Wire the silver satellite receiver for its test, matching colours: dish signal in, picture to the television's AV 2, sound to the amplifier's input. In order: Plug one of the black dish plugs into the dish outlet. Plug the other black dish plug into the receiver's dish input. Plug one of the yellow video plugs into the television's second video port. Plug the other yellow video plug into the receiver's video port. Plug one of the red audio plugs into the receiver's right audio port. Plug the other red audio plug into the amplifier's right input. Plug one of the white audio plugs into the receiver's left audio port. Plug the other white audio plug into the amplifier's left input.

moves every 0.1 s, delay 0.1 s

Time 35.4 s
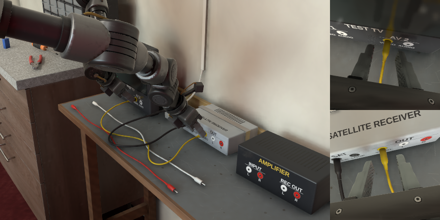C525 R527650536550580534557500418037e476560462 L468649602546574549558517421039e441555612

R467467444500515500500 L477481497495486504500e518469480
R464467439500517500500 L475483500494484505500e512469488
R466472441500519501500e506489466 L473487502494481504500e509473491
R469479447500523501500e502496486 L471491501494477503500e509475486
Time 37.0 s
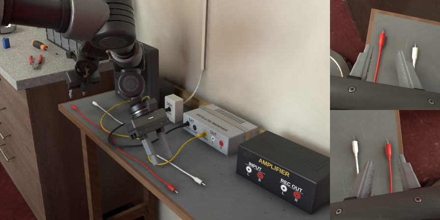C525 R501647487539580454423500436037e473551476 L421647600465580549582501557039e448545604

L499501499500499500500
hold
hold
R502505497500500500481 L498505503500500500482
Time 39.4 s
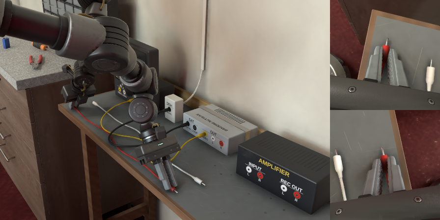C525 R506662479535580451418500442010e470563474 L415662608465580549582500558011e443557608

R502480501500496500500 L509480493500504499500
R504472501500493500500 L516471487501507498500
R510461500500488501500 L527461478502511497500e522470474
R514455498499484501500 L535455472503515497500e529461457
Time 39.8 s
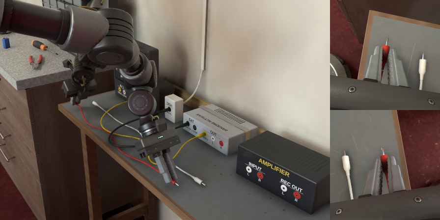C525 R507653480538580454423500437010e475553469 L419653604470580552585498552011e448549603

R518451497499480501500e518450479 L543451467503519496500e531453444
R519452496499478501500e516449476 L546451464503521495500e525448439
R520453495499478501500 L548453463502521494500
R520455496499477501500 L549455462501522494500e510450444
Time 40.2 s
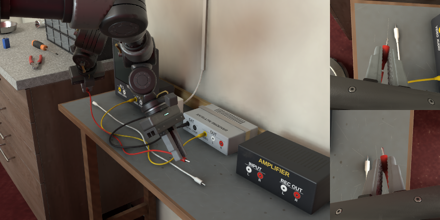C525 R513637479547580463440498420010e481538463 L434636593487580559595492532011e457534587

R520463496499476500500 L551464461501522494500e505452440
R521474495499475500500e507474460 L555473459501524493500e501462444
R522486493499474500500e507490450 L559485455500524493500e499479457
R523495492499472501500e506504440 L562495452499526493500e500496472
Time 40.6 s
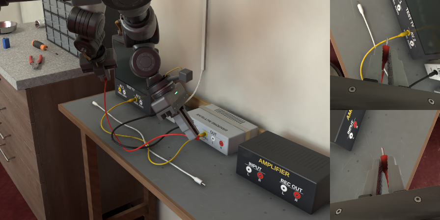C525 R521622477556580479469497405010e484523449 L454621578512579561599484502011e460516564

R523501491499472501500e503513434 L563501452498526492500
R524503491499472500500e499511438 L564503451497527492500
R523503490499471499500e495509443 L565503450497527492500e502510498
R522503491499471499500e492510447 L564503450496527493500e503518512
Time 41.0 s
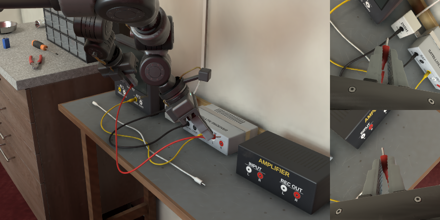C525 R532621473560580502511494401010e485526421 L483621556542577548589473464011e459516554

R522504491499472499500e491513452 L564505451495527493500e504528527
R523507493499473499500e490517461 L563507453495526493500e503536533
R523515495499476499500e493520476 L558515458495522494500e500545532
R523524498500480500500 L553525463496518495500e499544516
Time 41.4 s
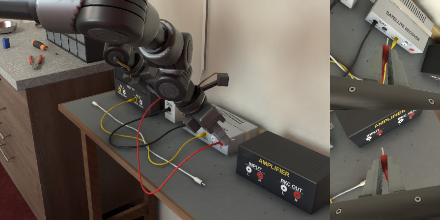C525 R541623470556580522546492412010e482532406 L507623536562575525569464437011e461529563

R522537502500485500500 L546538468497514497500e497547502
R521546505500490500500 L541547470497510497500e494553492
R520550508500494500500e500546525 L534552477498507498500e489561488
R519549510500496500500e497548529 L530551485498504499500e486558483
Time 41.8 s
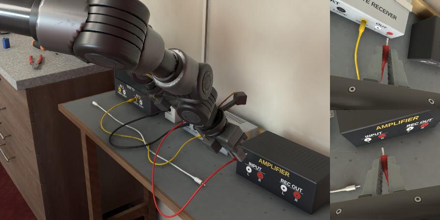C525 R549635471552580532561492421010e482541409 L524635524567573512557460428011e459544562

R516542510500497500500 L524543492499503499500e485549482
R513532510 L519532498e485537485
R509519508 L511521503
R505511506 L506513506
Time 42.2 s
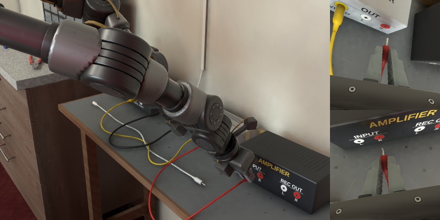C525 R556652475550580534565492424010e481558423 L535653519568572508553458426011e453565553

R502504503 L502506505
hold
R500500500
L500501501
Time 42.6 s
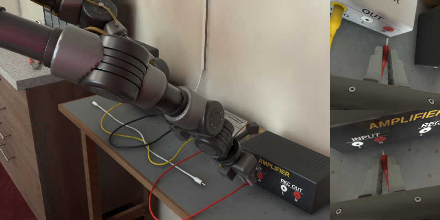C525 R557654476550580534565492424010e481560425 L536655521569572508553458426011e453566552

hold
hold
hold
R502500502 L502500502
R504499504 L504500503
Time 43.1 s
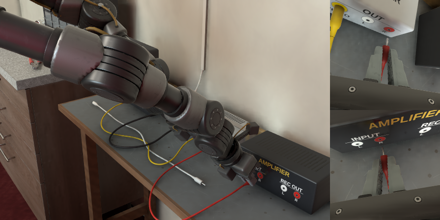C525 R557654476550580534565492424010e481560425 L536655521569572508553458426011e453567552

R505500506 L506500504
R505500506 L506500505
R505500506 L506500505
R506499505499500499500 L506499505
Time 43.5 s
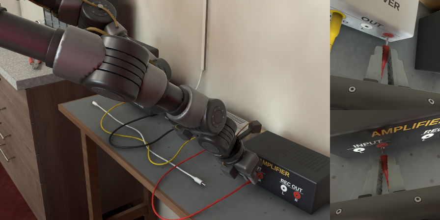C525 R559654478550580534565492424010e480561428 L539655523569572508553458426011e452567551

R506500505 L507499505
R507499506 L508499506
R509499507 L510499507
R511500509 L512499508
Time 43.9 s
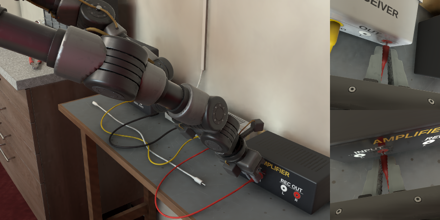C525 R561654480550580533565491424010e480563434 L541655524568573508553458426011e451568549

R511500509 L512499508500500499500
R512499509501500499500 L513499509e497507497
hold
R509499508 L510499508
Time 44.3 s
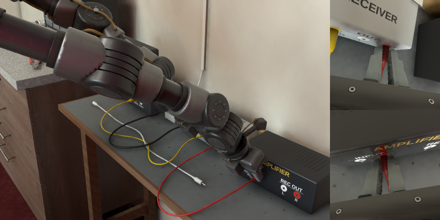C525 R562654481549581533565491424010e479565439 L542655525567574507553459426011e450570547

hold
R508499507 L509499507
R505500504 L506500504
R502499501 L501500501
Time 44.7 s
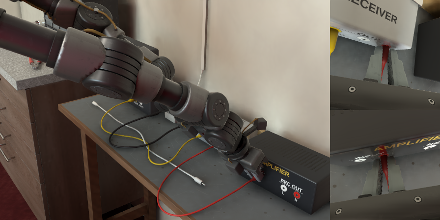C525 R562654481549581533565491424010e479564439 L542655525567574507553458426011e451570549

R500499499 L500499499
R499499499 L498499499
hold
R499499500 L499499500
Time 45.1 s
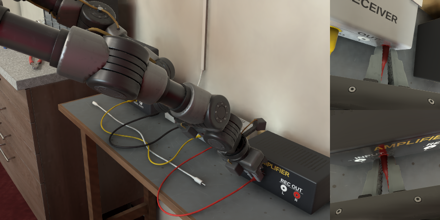C525 R562654481550580533565491424010e480563435 L542655525568573507553458426011e451569551

R499499499 L499499499
hold
hold
R499499499500500500516 L498499499500500500516
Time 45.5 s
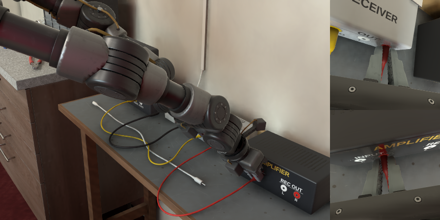C525 R562654481550580534565491424010e480563435 L542655525569572508553458426011e451569550

hold
hold
hold
R500499501 L500499502
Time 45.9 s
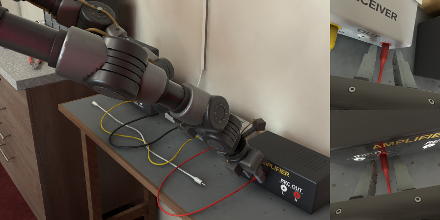C525 R562654480550580534565491424026e480563435 L542655524569572508553458426027e451569550

hold
R499498500 L499499501
R496494498 L494495499
R491487495500501500512 L486488502500499501511
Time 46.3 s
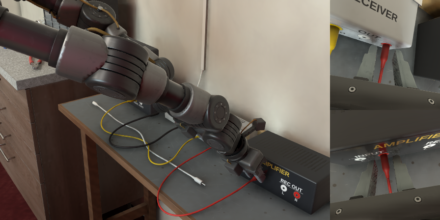C525 R562653480550580533565491424026e480562433 L541654524568573508553458426027e452568553

R484481495501503500500 L476482508500498502500
R478478496501507500500 L465479520499496503500
R473478499501512501500 L455479532499493505500e504479558
R471479503501516501500 L447479543498491506500e498483560
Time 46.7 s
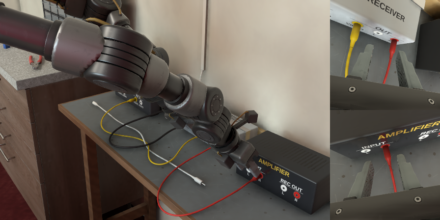C525 R555647478553579531559492420038e482555423 L531648529566574510557459429038e454563565

R469481505501519501500 L443480549498490508500e493485560
R469483506501520501500 L442481552498489508500
R470484507501520501500 L442482553497489509500
R470484506501520501500 L442483553497488509500
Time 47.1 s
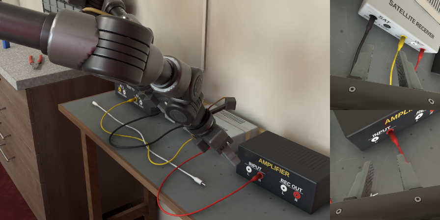C525 R543639480558580518537494407038e483549418 L508640548557581516570463439038e452557589

R470484506501520501500 L443482554497488509500e486477544
R470485507501520501500 L442484553497487508500e491460537
R471488508501520500500 L442486553498485508500e495448529
R474494509500520500500 L443493551500479508500e501451509
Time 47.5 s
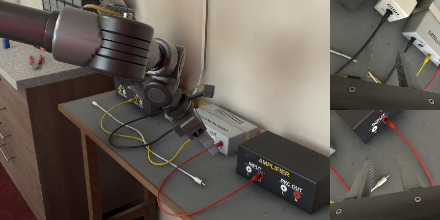C525 R530632483561580502508496400038e483549424 L483632570544587520583468455038e445544610

R478502511501521500500e500508545 L445501550504472508500e511458490
R483511513501521501500e498506551 L448510548508466509500e518473472
R486518515501521501500e495506555 L450516547512461510500e520489465
R487521516500521500500e492507556 L452518545513458511500e514502471
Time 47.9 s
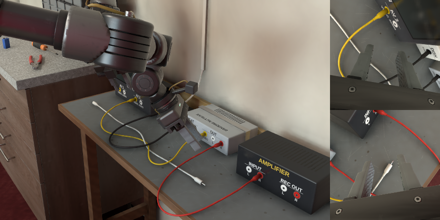C525 R523634487559580488483498401038e483552437 L464634587526589538597478486038e448533607

R487522516500521500500e488507556 L452520544512457512500e506514488
R490521515501521500500e486506552 L455521541510459513500
R493521512501520499500e484508546 L461522535506463513500
R496519508501517499500e484511537 L472520524503470511500
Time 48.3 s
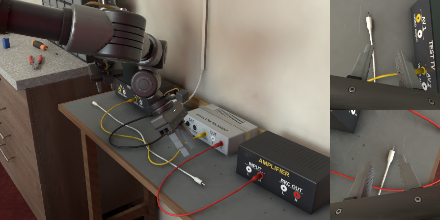C525 R519643493553580471453499412038e477555463 L444643605480582553590494543038e450539603

R498515503501513500500 L483515514501478508500
R500509500501508500500 L492509506500487504500
hold
R499501499500501500500
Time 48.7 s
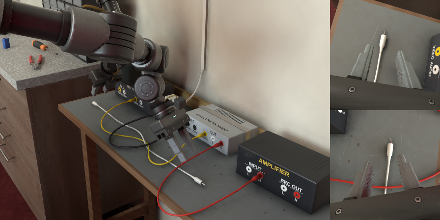C525 R519648494549580465442500418038e474558469 L440648609463580547579500561038e448543606

hold
R500500500
hold
R501501500500500500487 L500501500500500500485
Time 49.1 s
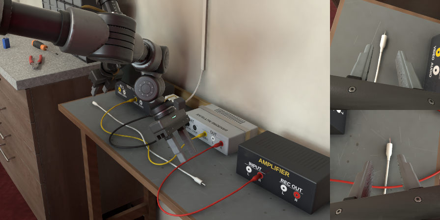C525 R518648494549580465442500419038e473559470 L440648609463580547579500561038e448543606

R502503498 L497505502
R503506496 L494511506
R505510493 L491519511500501500500
R507513492 L489525514
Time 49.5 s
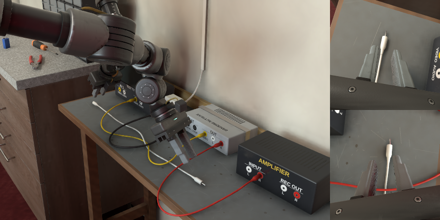C525 R519649493549580465442500419025e473559470 L438651610463580547579500561023e447545606

R509516490 L489526513500501500500
R509518490 L491523510
R508517491 L495516506
R507515493 L497509503500500500478
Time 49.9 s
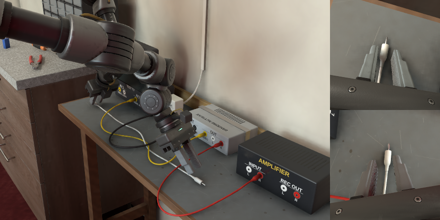C525 R523656489549580465442500419025e472563468 L434660615463580548579500561023e444552608

R505513495
R504510497
R502507498 L500500500
R501505499
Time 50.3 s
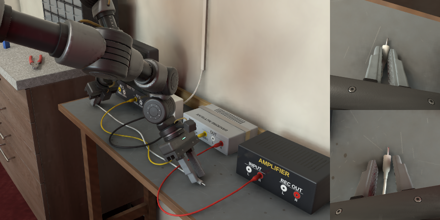C525 R525661487549580465442500419025e471567469 L434662615463580548580500561011e444554608

hold
hold
hold
R500500500500501500475
hold
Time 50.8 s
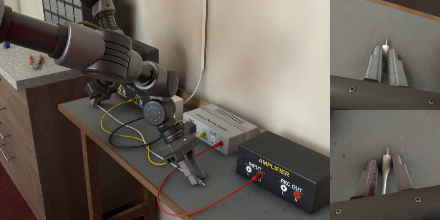C525 R525662487549580465442500419025e470568469 L434662615463580548579500561010e444554608

R500500500500500500500
hold
hold
hold
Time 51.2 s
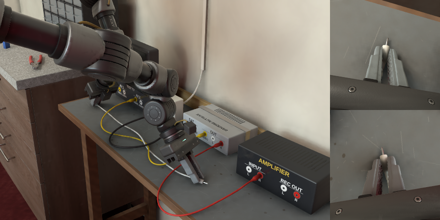C525 R525662487549580465442500419010e470568469 L434662615463580548580500561010e444554608

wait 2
R499496500 L501496499500501500500
R499490500 L502490497
R500479500500497500500 L507479492500504499500
R501470500500494500500 L513469486501507499500
R504459499500489500500 L523459477501513498500
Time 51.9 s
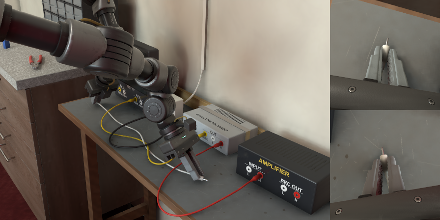C525 R525656488550580466444500417010e474562465 L436656614466580549582500558010e446549608

R506453497500486500500 L531452470502517498500e521461473
R509449496500483500500 L536448465502520497500e525454460
R510448496500481501500e518453465 L540447461502522497500e524445449
R510450496500480501500e514453464 L541451459502524497500e519448448
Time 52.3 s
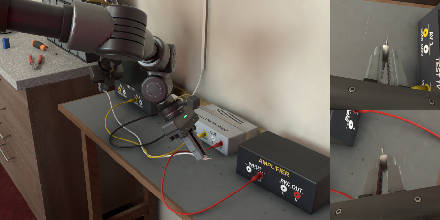C525 R527640487555580475458500409010e481550455 L447640604479580556592496540010e452537599

R510455496500479500500 L543456458501525496500
R511467496500478500500 L545468456500526496500
R513478496500477500500 L549478453500527495500
R514490496500476500500 L554490448500529495500
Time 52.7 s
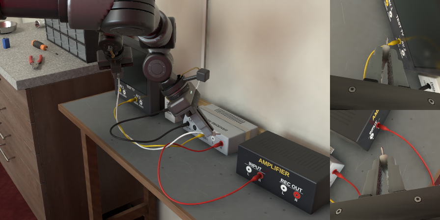C525 R531623485560580491486500401010e486534440 L464623587503580560599491507010e458519580

R514498494500475500500 L557498445499530495500e504497459
R515502494501474500500 L559502442498532495500e503503466
R515503494501473500500 L558503442498532494500e502506475
R514505495501474500500 L556505444497531495500e501512491
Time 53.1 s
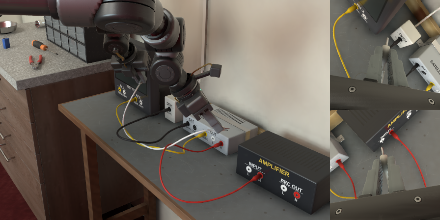C525 R537620484559580511520499402010e486530424 L486621566531579553593485467010e460517565

R513507496500475500500 L555507446496530495500e502521502
R513514497500478500500 L553515449496527496500e501535512
R513522497500481500500e497522488 L549523455497522496500e501544510
R510537495500487500500 L541538463497516497500e498555503
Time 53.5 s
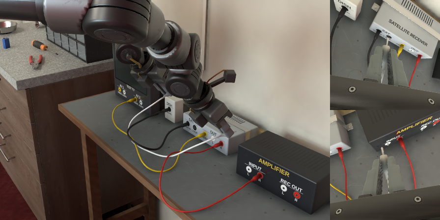C525 R543624482551580532554500416010e484533413 L510625542555578530569478432010e461530563

R509547496500491500500 L535548468498511498500e495559494
R508551499500494500500 L529553475498507499500e491560487
R508548501500496500500e494544515 L526551483499505499500e489555481
R508540503e493540516 L521543491499503499500e488546483
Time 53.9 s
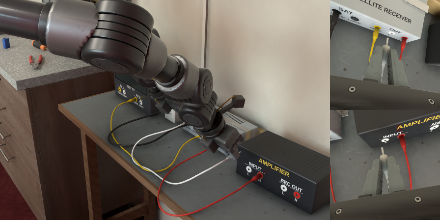C525 R546640481546580538563500423010e483545416 L523640530559578521559475423010e459547560

R508531504500499500500 L516534497499502499500e488536487
R508518505 L511521502e492522493
R505510504 L506512504
R502504503 L503505504
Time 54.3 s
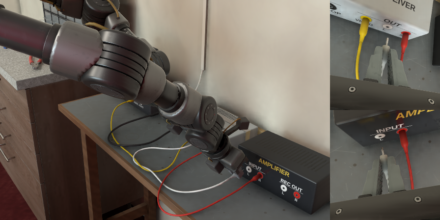C525 R550654482545580539565500424010e481558424 L530654528561577518556474421010e454563553

hold
L500501501
hold
hold
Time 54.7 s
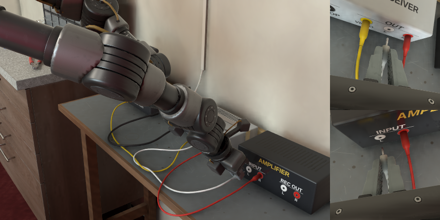C525 R550654483545580539565500424010e481559424 L531655528561577518556474422010e454563553

hold
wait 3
R503500503 L502500502
R506500505 L504500503
R507500507 L506500504e498505502
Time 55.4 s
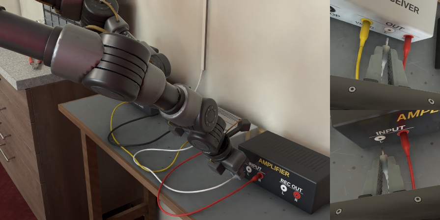C525 R551654483545580539565500424010e481559425 L531655529561577518556474422010e454563553

R507499505 L507500505e498506502
R506499505 L506500506
R506499505 L506499505
R507500505500500499500 L507499505
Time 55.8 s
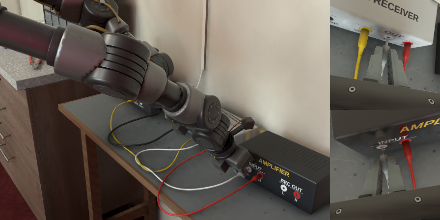C525 R554654486545580539565500424010e481560429 L534655531561577518557474422010e453565553

R507499506 L508499506
R509499507 L510499508
R511499509 L513499509
R511499509 L512499509
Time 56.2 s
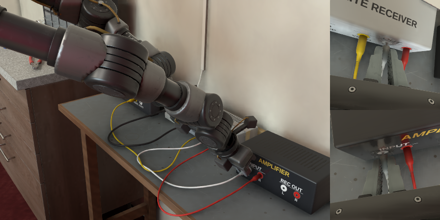C525 R555654487545580539565500424010e480561433 L536655532560578518556474422011e453565552

R511499509 L514500510
hold
hold
R509499507 L510500508
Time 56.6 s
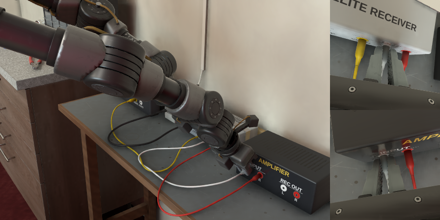C525 R556654488545581538565500424010e480563437 L537655533559579517557475422010e453566550

R508499506 L509500507
R505499502 L506500504
R502499499 L502500501
R500499498 L500500500
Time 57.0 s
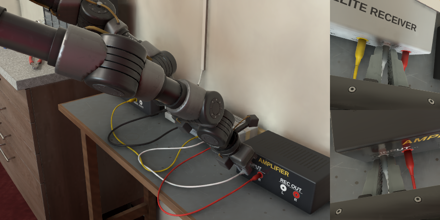C525 R556654488545580539565500424010e480562436 L537655533560578518557474422010e453566551

R499499497 L498499500
hold
R499499497 L499499500
L499499499
